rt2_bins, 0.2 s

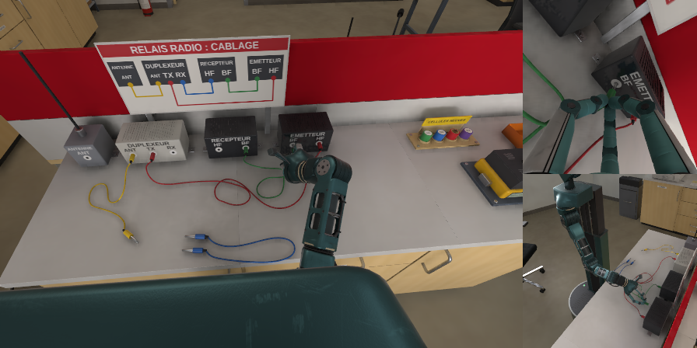R 185 609 56, 9 86 -50, 89 15 43, 3, tips 0 -12 153, 6 3 150, -10 6 153. Base. Head 86 52. Camera 35 75 653, 4 61 -79, 100 -7 0

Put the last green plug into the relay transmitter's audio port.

0 127 132 128 128 128 128 255 128 128 128 128 128 128 128 128 128 128 128 128 128 128
